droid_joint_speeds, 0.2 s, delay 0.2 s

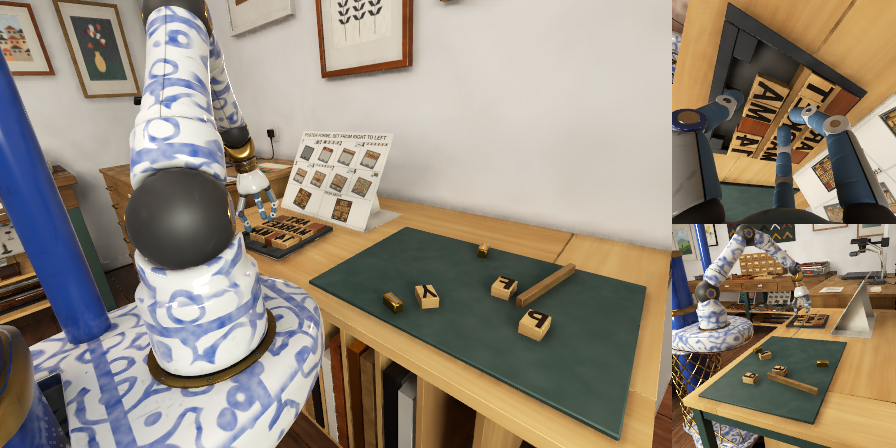R joints -60 38 -6 94 -7 41 55, 386 424 67, 19 3 -98, 97 11 19, 44, tips 0 -58 147, 14 8 147, -14 8 147. Torso joints 498. Base. Camera -40 -371 372, 62 70 -36, 73 -68 -7

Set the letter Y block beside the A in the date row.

[0.15, -0.45, -0.23, 0.71, 0.28, -0.26, 0.51, 0.69, 0.000, 0.000, 0.000, 0.000, 0.000, 0.000, 0.000, 0.000, 0.000, 0.000, 0.000, 0.000, 0.00]
